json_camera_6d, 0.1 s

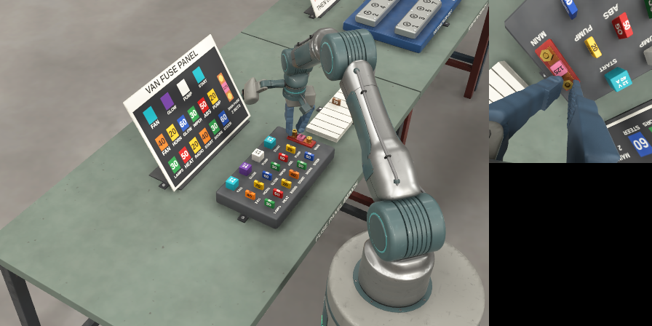R 144 -102 2016, -1 74 67, -99 7 -9, 14. Base. Camera 1346, 0 -74 -67
{"arm": {"position": [0.144, -0.102, 2.016], "rotation": [0.113, 0.668, -0.736, -0.993, 0.066, -0.093], "gripper": 0.014}, "base": [0.000, 0.000, 0.000]}

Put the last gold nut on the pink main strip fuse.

{"arm": {"position": [0.148, -0.103, 2.018], "rotation": [-0.384, 0.618, -0.686, -0.923, -0.263, 0.280], "gripper": 0.011}, "base": [0.000, 0.000, 0.000]}
